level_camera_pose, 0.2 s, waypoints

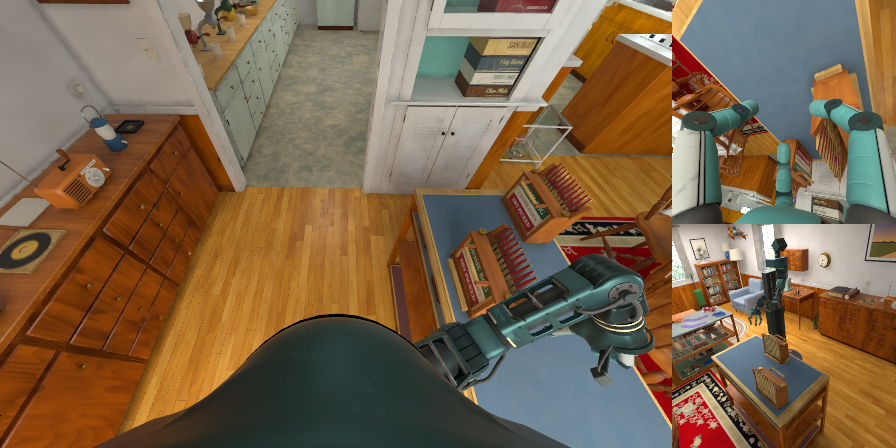R 542 569 117, 35 93 12, -47 6 88, 68, tips 0 -42 152, 37 21 152, -37 21 153. Base. Camera 1726, 0 81 59, 100 0 0
R635642279535593512453506588068t500500500i500500500m500500500 B500500500

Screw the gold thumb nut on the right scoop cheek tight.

done
